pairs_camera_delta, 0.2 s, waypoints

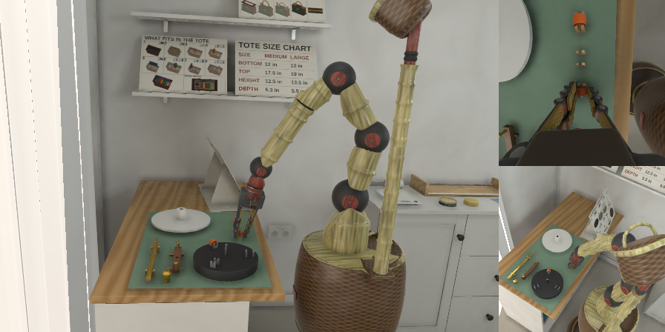R -33 253 1680, -27 89 37, 96 21 18, 25. Camera 714, 5 -97 -26

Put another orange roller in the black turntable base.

position x=+0 y=-10 z=-3 grip=-10
